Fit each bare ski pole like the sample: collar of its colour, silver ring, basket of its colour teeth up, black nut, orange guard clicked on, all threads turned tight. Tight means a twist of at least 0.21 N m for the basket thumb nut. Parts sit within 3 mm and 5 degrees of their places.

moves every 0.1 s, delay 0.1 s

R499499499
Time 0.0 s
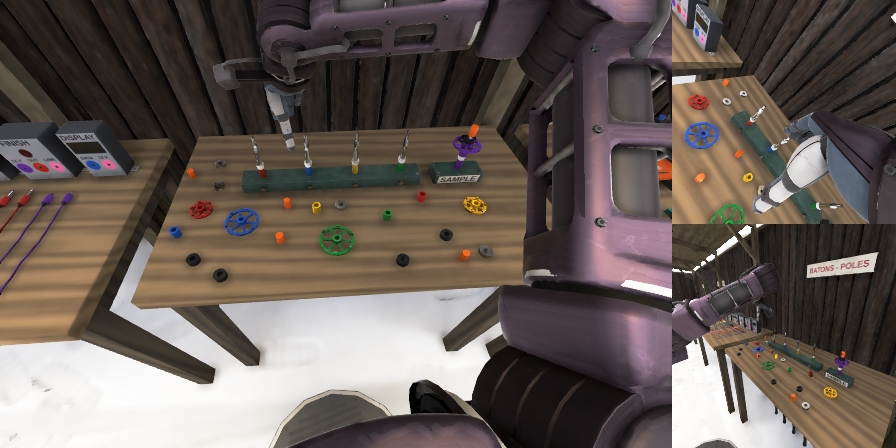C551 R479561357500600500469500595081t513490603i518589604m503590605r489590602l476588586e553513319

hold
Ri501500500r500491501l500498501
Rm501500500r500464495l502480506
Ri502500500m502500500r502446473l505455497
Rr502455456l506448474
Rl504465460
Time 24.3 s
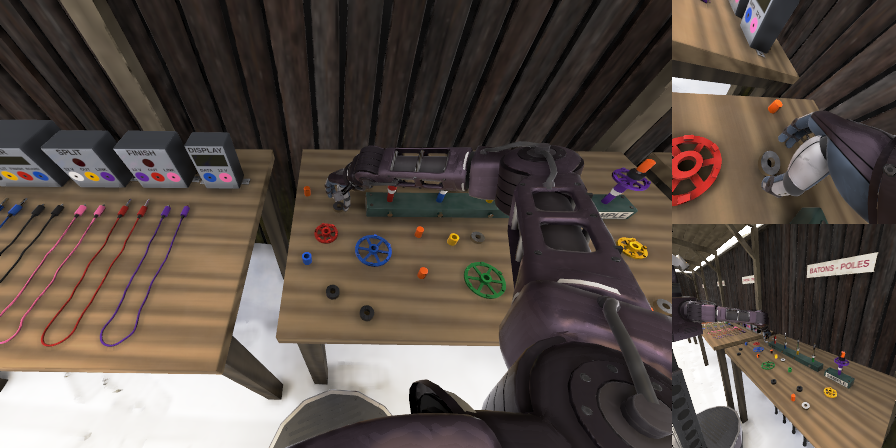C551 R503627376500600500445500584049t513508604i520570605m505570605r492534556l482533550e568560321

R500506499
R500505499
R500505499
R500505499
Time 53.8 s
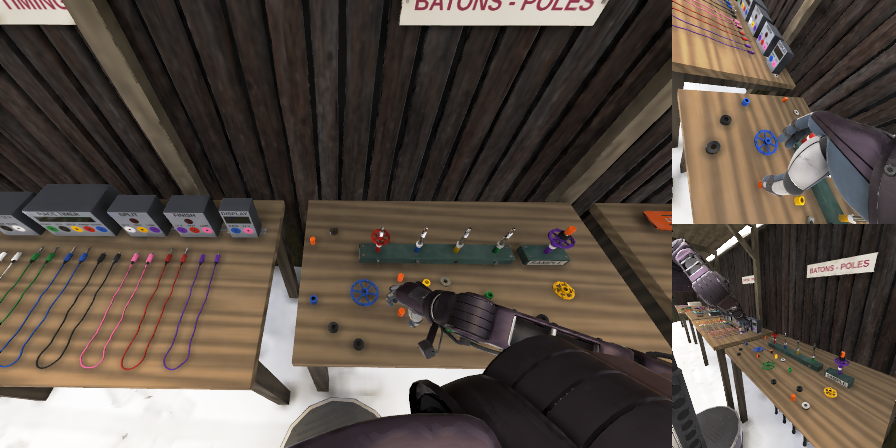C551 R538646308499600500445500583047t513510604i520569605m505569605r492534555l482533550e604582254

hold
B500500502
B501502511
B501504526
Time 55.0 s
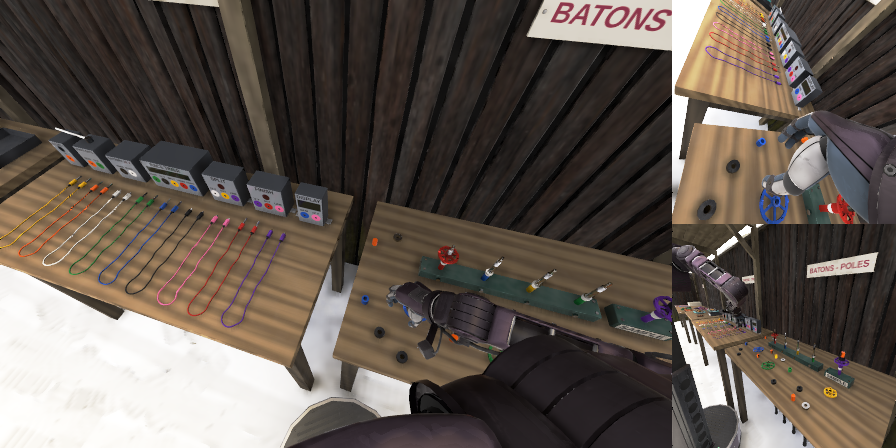C551 R538647308500600500445500583047t513510604i520569605m505569605r492534555l482533550e604582254

hold
hold
hold
hold
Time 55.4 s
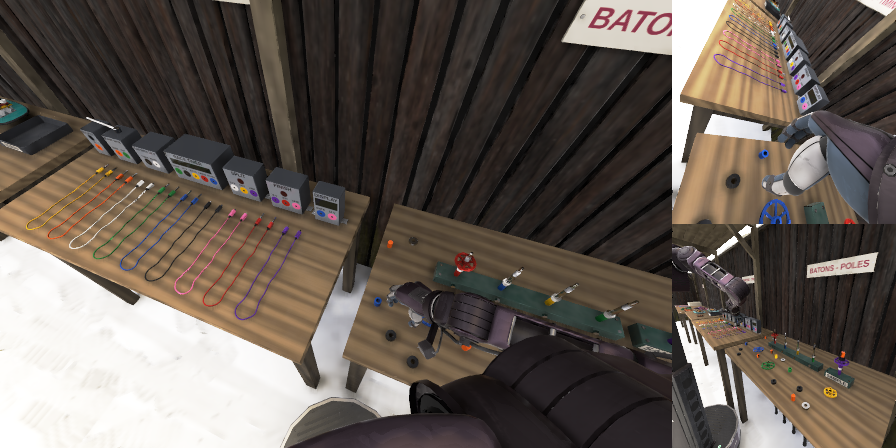C551 R538647308500600500445500583047t513510604i520569605m505569605r492534555l482533550e605582254

hold
R498510501e496508495
R498521501e491517489
R499532501e485525486
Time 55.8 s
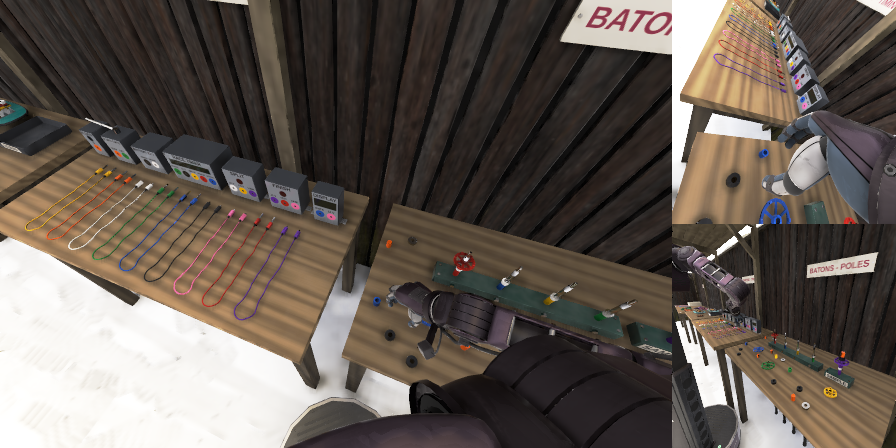C551 R538648308500600500445500583047t513510604i520569605m505569605r492534555l482533550e604583253

R498540500e481528485
R498546501e478529486
R498547501e478527490
R498544501500501500500e480523494
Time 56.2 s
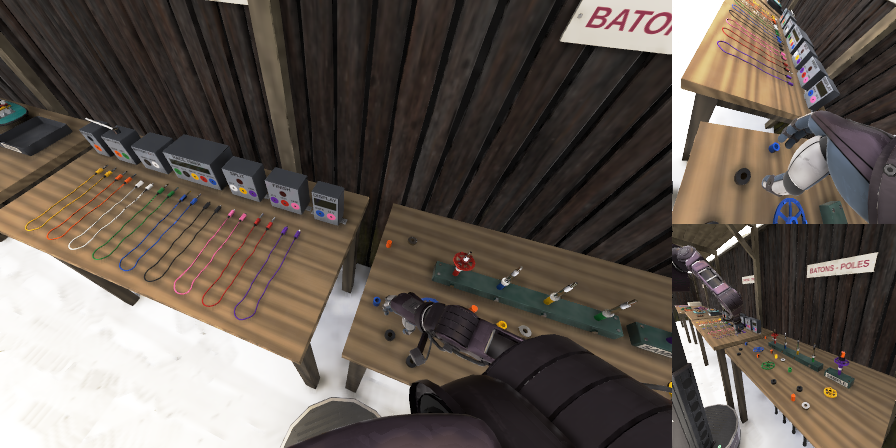C551 R537664309500600500445500583047t513510604i520569605m505569605r492534555l482533550e596595248

R498539501e482519498
R499533501e485515501
R499527500e488512502
R499520500
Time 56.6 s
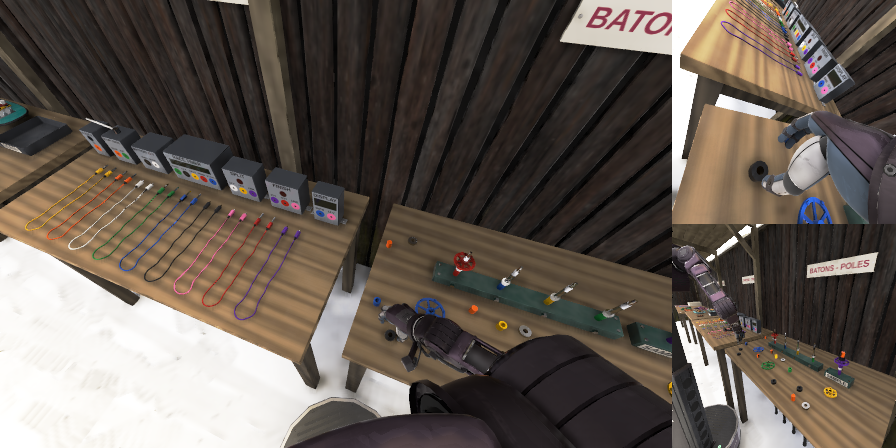C551 R537680309500600500445500584047t513510604i520569605m505569605r492534555l482533550e588603247

R499514500
R499507500
R499503500
hold
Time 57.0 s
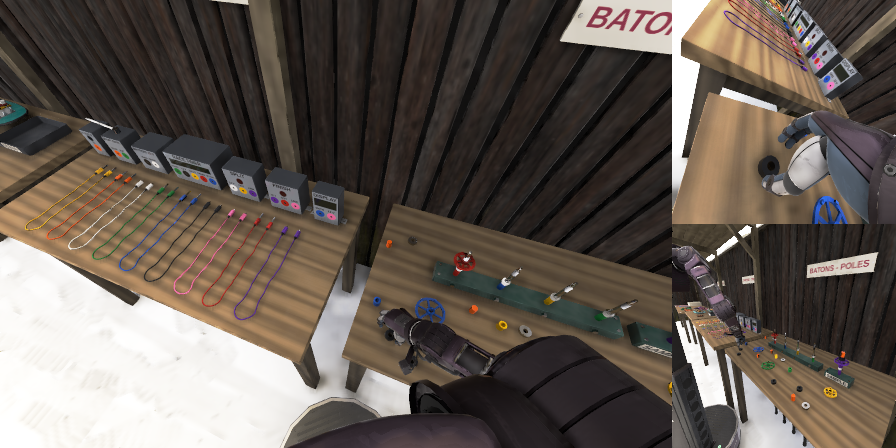C551 R537687309500600500445500584047t513510604i520569605m505569605r492534555l482533550e586606247

hold
hold
hold
R499500501
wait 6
R501507501t500505500i499495500m500495500
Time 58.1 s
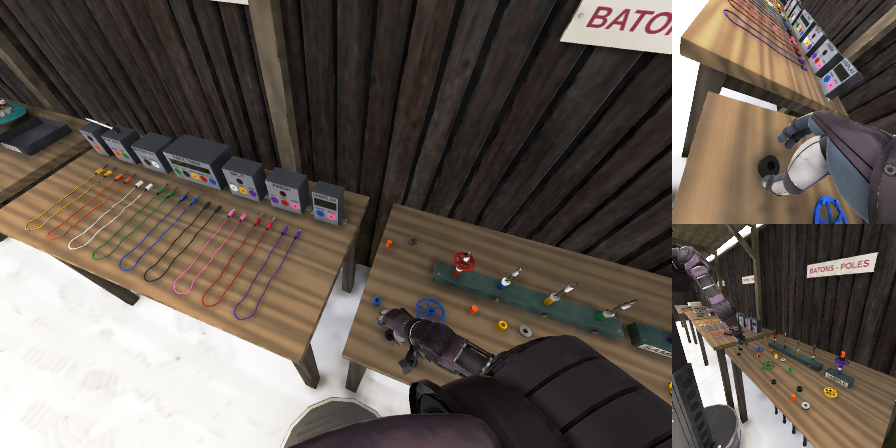C551 R537687309500600500445500584047t513510604i520569605m505569605r492534555l482533550e585606247

R503514501
R502516501t500505500i500495500m500495500
R500513500t500504500i500495500m500495500
R499507499t499504500i500495500m500495500
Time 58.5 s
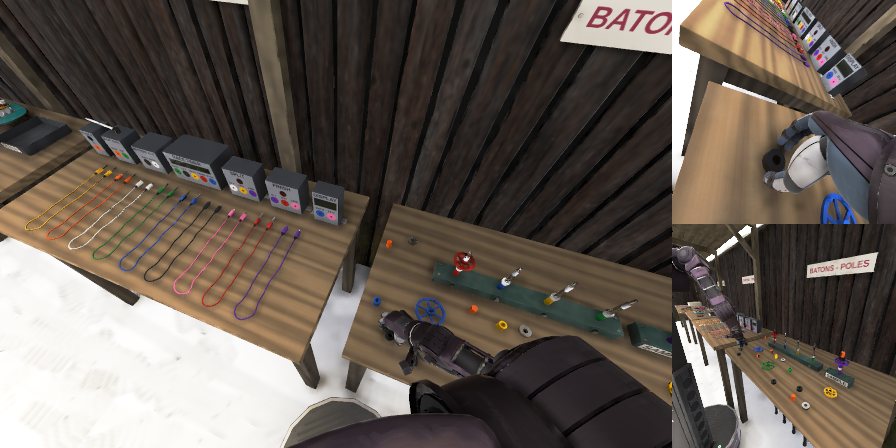C551 R538692309500600500445500584037t513514604i520564605m505564605r492534555l482533550e584607249

Rt499504500i500495500m500495500
R499500500t500504500i500495500m500494500
Rt500504500i500495500m500494500
Rt500504500i500495500m500494500
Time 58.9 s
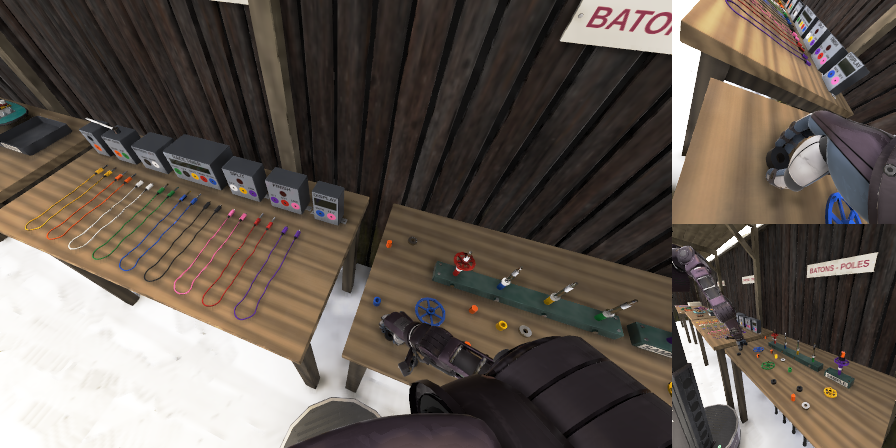C551 R538693309500600500445500584027t513518604i520558605m505558606r492534555l482533550e583608249

Rt500499500i500495500m500499500
Rt500505499i500498499m500498499
Rt501513497i499496498m500495497r500500498l500500498
Rt502518496i499495498m500493497
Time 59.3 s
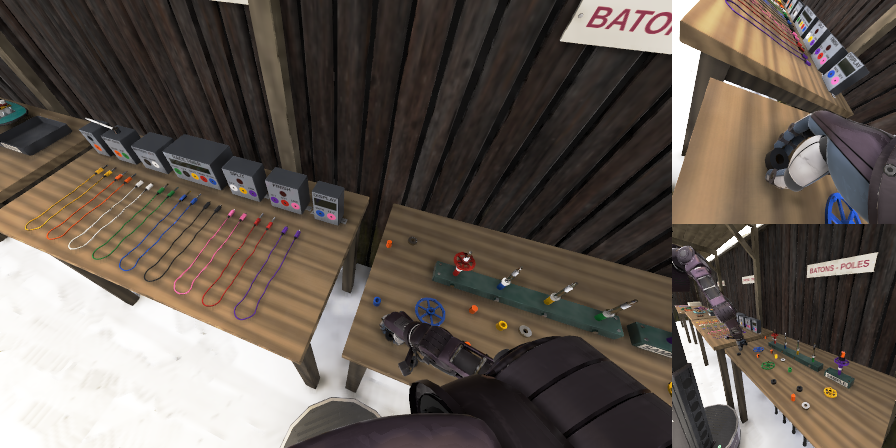C551 R538693309500600500445500584025t512518605i520555605m505555606r492534555l482533550e583608249

Rt501514497m500494498r500500497l501500498
Ri499493499l501500498
Rt501513497i499493498m500493498r499500498
R499499500r499500498l500500498
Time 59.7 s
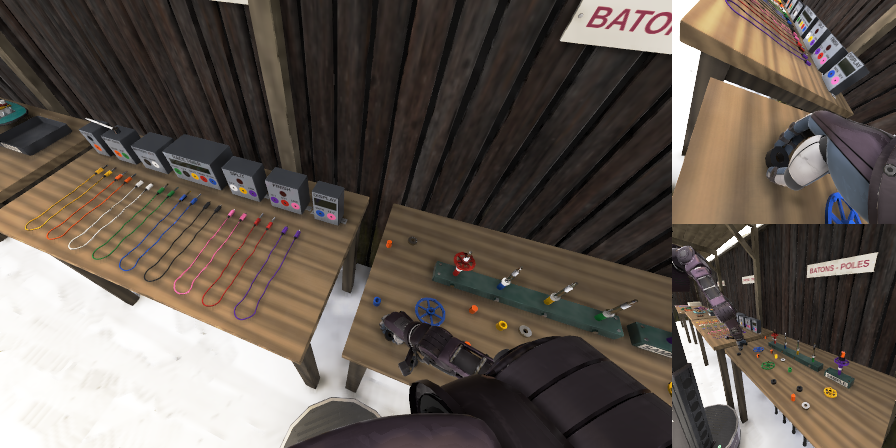C551 R538693309500600500445500584023t513520604i520555605m505555605r492534552l483533547e583608249

R501491502500502500500t501514497i499493498r500500498l500500498
R505482504500503500500t501515496i499493498r500500498
R512474510500504500500m499493497r500500498l500501498
R518469515500504500500r500500498
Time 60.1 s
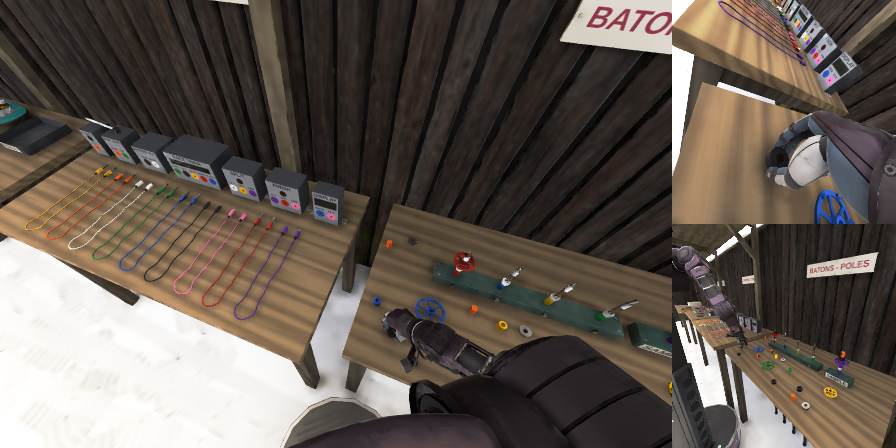C551 R540689310500600500448500585022t513520604i520555605m506555605r492534550l482533545e585606248

R525467521500504500500t501516496i499492498r500501498
R530468525500504500500l500501499
R533469528500504500500
R533471528500504500500
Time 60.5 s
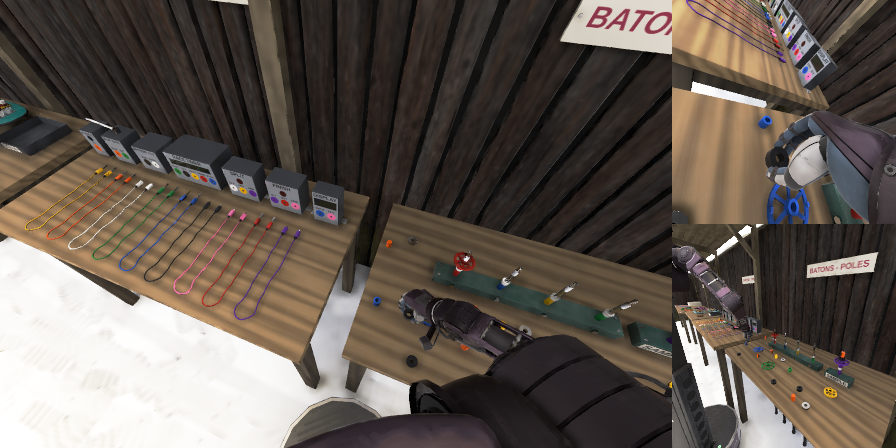C551 R551675319500600500453500588022t513520604i520555605m505555605r492534548l482534544e595597253

R534473529500504500500t502517495m500492497r500501499l500501499e519467523
R535474529500504499500i498491497e517465525
R536475530500504499500t502518495e515460531
R535477529500503500500r499501500e512456534
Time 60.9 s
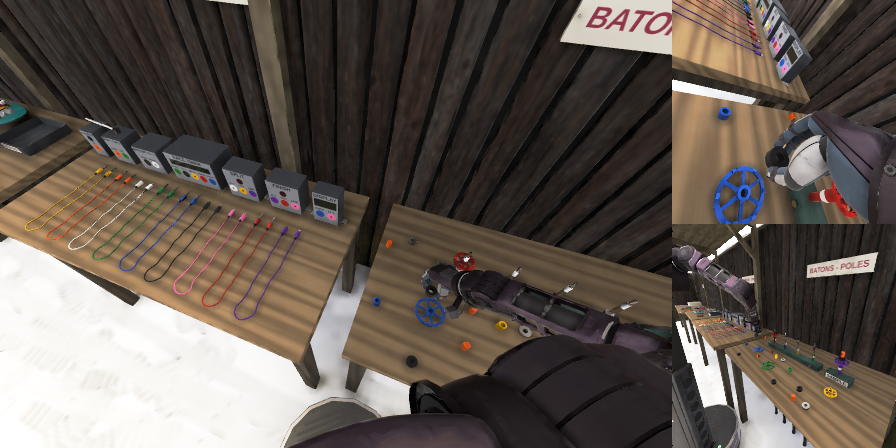C551 R566664331500600500458500591022t513521604i520555605m505555605r492535547l482535543e603583262

R532480527500502500500e507457535
R527484523e502463531
R523486519
R515490510500501499500
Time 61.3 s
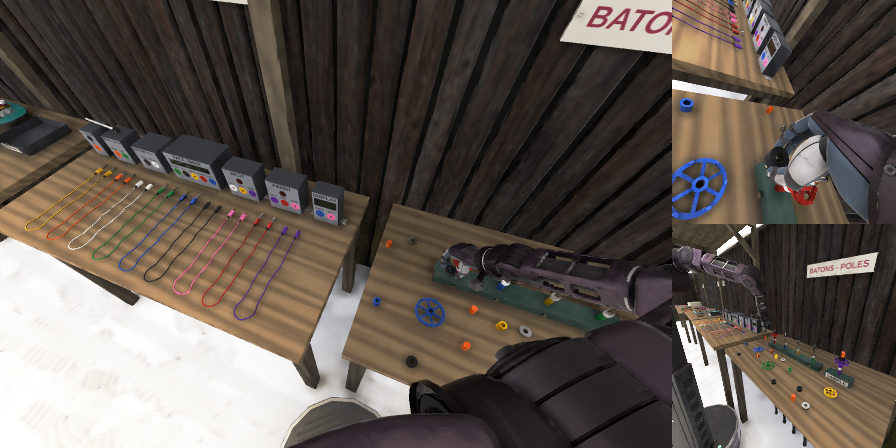C551 R579656341500600500460500592022t513521604i520555605m505555605r491536547l482535543e606567276

R505496502
hold
hold
hold
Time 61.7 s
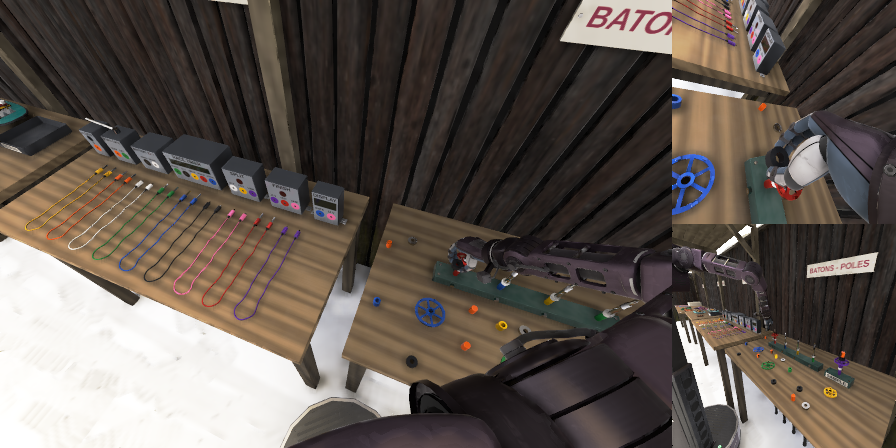C551 R582655343500600500461500592022t513521604i520555605m505555605r491536547l482535543e606562279

Re499497504
hold
Re499494505
Rt500518495
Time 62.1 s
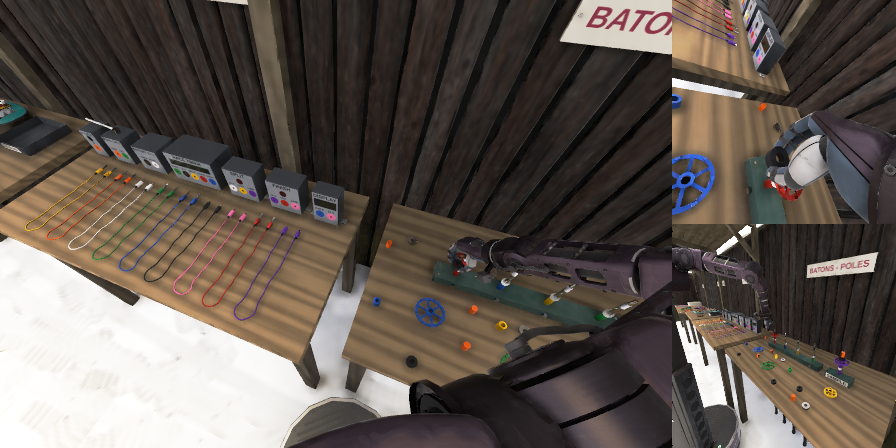C551 R582655343501600500461501592022t513521604i520555605m505555605r491536547l482535543e606562280

Re499496505
hold
Re499497504
Re500497504
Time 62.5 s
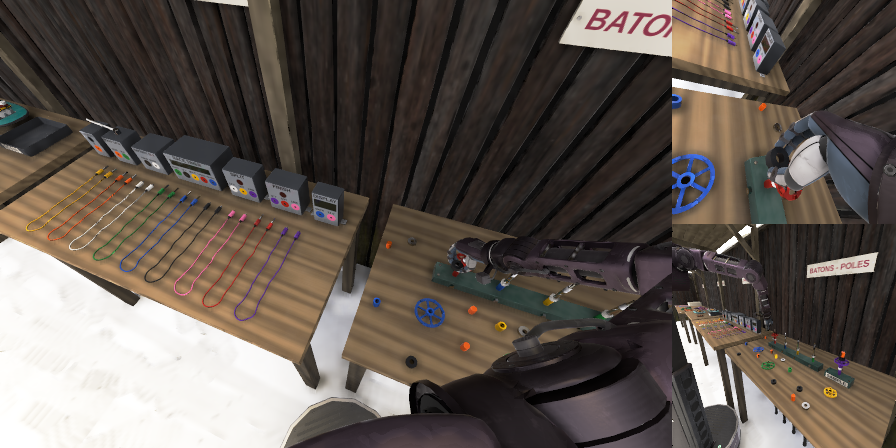C551 R582656343500600500461501592022t512521604i520555605m505555605r491536547l482535543e605561282

Re499496505
Re499495506
R498499499e498494507
R502497502
R507495506
R509494508500500501500e495486517
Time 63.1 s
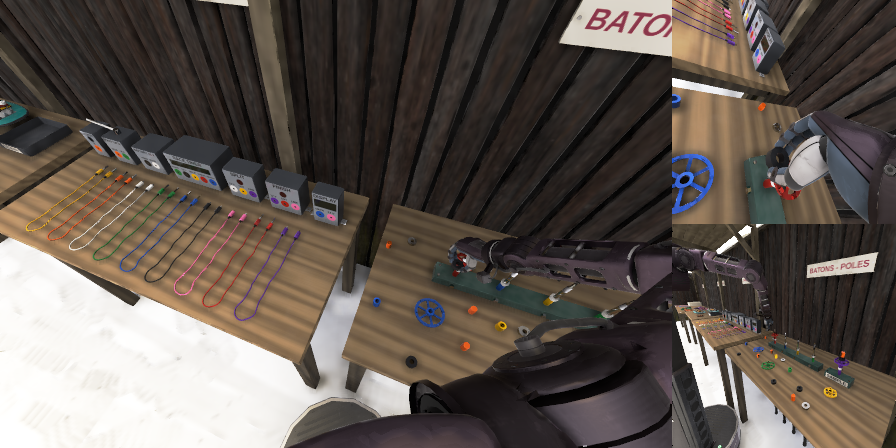C551 R583655344501600500461500592022t512521604i520555605m505555605r491536547l482535543e605561282

R509494508
R511493510e492485520
R512497509e490489519
R518492514e489487523
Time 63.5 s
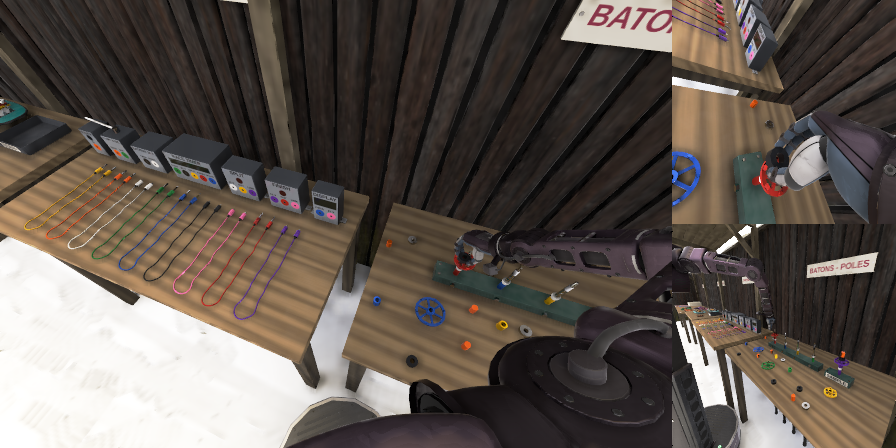C551 R587652347502600501463500593022t512521604i520555605m505555605r491536547l482535543e605556285

R521494514497497502500e490493519
R522493512
R514498507
R504500503
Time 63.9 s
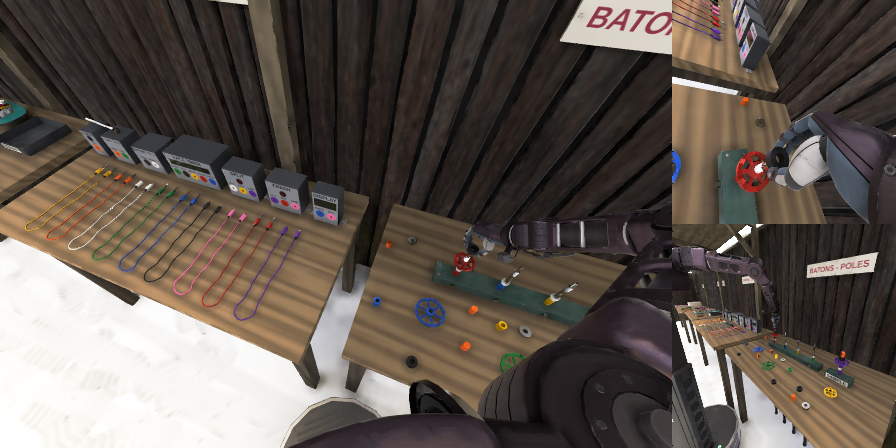C551 R594650352500600500461500592022t512521604i520555605m505555605r491536547l482535543e601554291

Rt502518495
hold
hold
hold
hold
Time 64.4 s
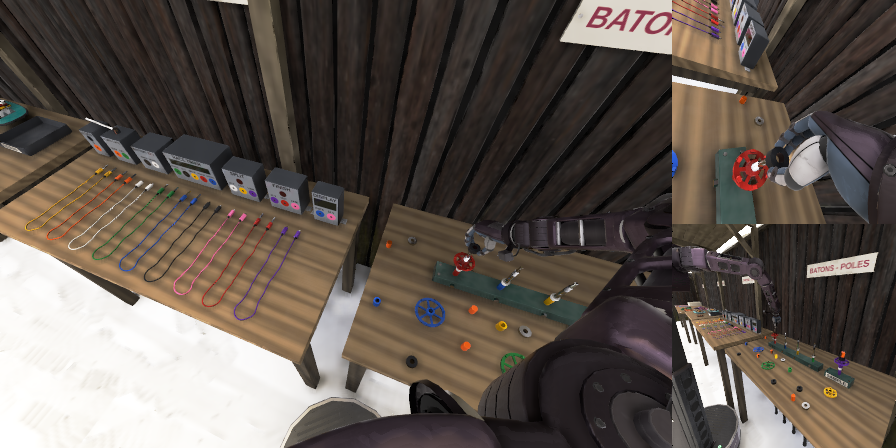C551 R596651353500600500461500592022t512521604i520555605m505555605r491536547l482535543e601554293

hold
R499499498
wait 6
R498500499
R496502498
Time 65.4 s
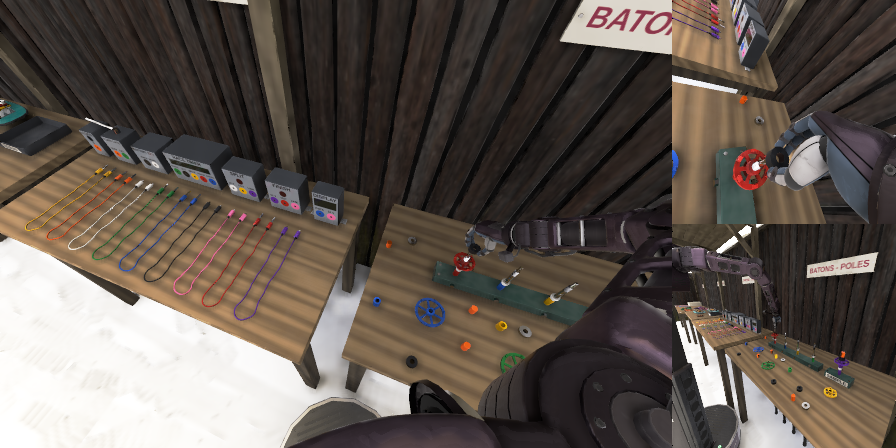C551 R596651353500600500461500592022t512521604i520555605m505555605r491536547l482535543e601554292

R496503498
R496504498
R497504498
R498505499
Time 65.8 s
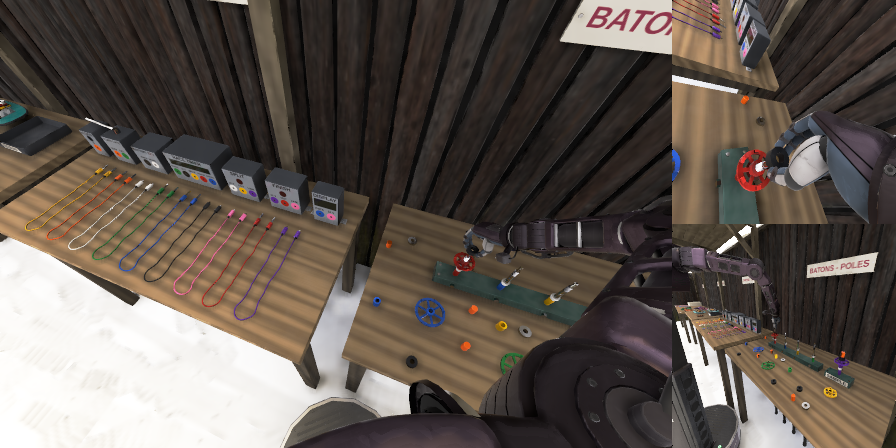C551 R595652353500600500461500592022t512521604i520555605m505555605r491536547l482535543e601555292

R499505499
R499505499
R499505499
R499505500
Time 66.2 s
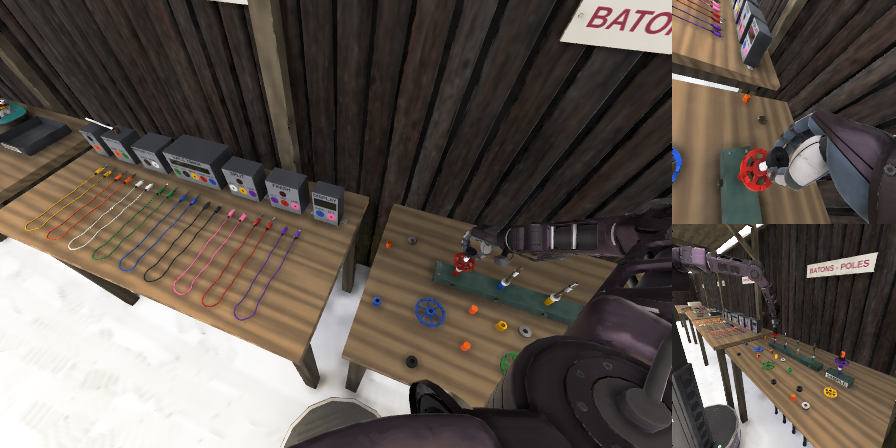C551 R594654352500600500461500592022t512521604i520555605m505555605r491536547l482535543e600557293

R499505500
R498505499
R499505499
R499505499
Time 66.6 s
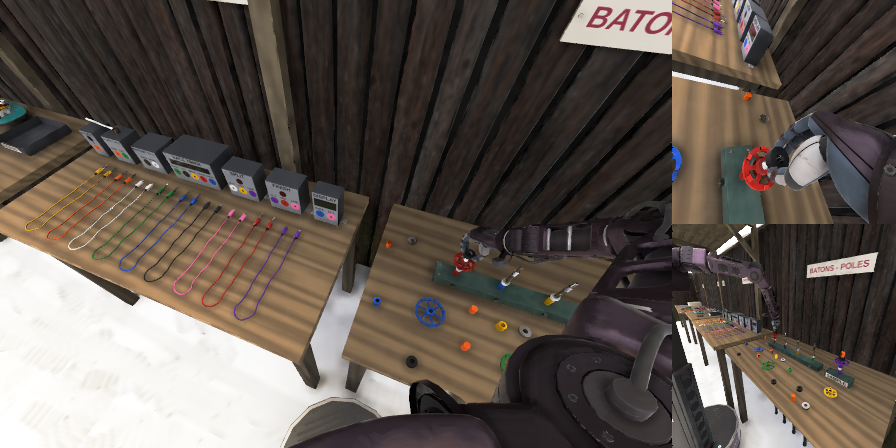C551 R594657352500600500461500592022t512521604i520555605m505555605r491536547l482535543e599559294

R499505500
R499506499
R499506499
R499505499
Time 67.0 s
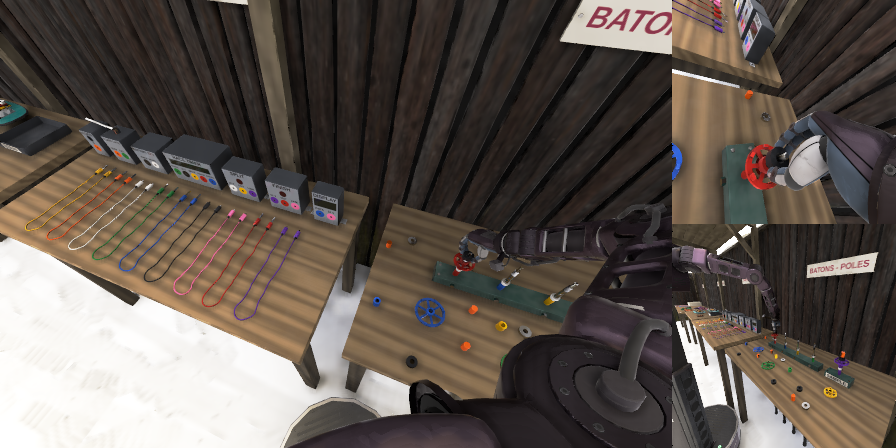C551 R594659352500600500461500592022t512521604i520555605m505555605r491536547l482535543e598561295

R498505499
R498505499
R498505499t503518495
R499499499
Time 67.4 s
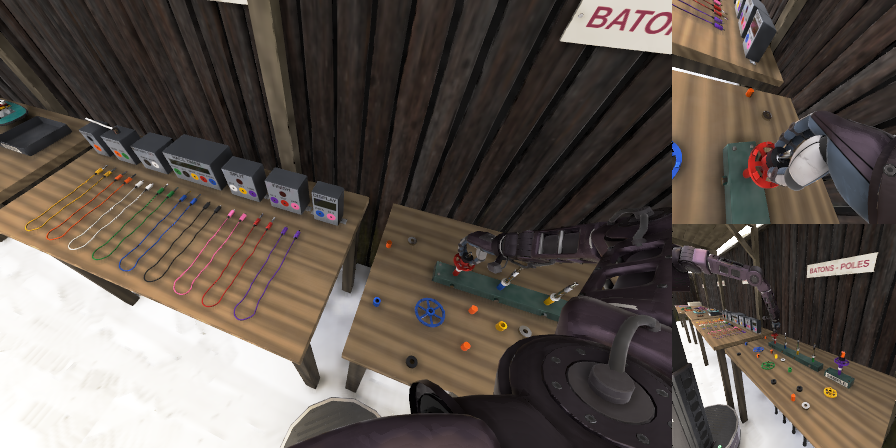C551 R594662353500600500461500592022t512521604i520555605m505555605r491536547l482535543e597563295

hold
hold
hold
hold
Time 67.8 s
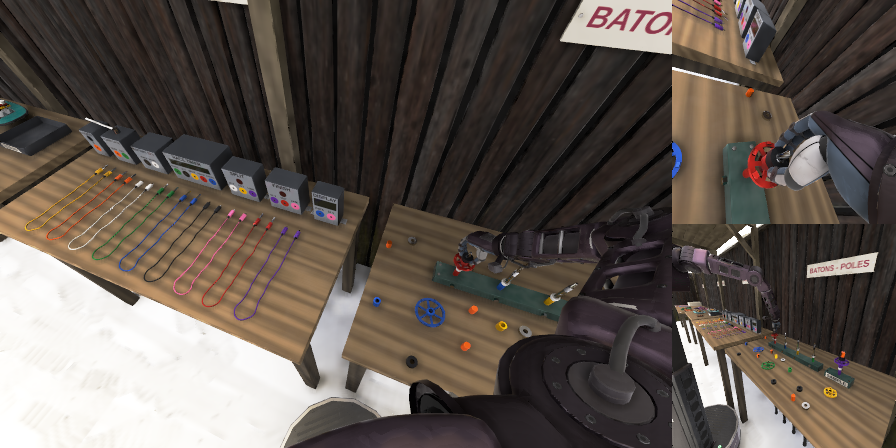C551 R595661352500600500461500592022t512521604i520555605m505555605r491536547l482535543e597563295

hold
R498500500t502512497i499494498m500495498
R497500501t500503500i500499500m500499500
R497500503t500499500i500502500m500502500
R496501505t500497500i500504500m500504500
R496501506t500495499i500507500m500509500r500500501l500500501
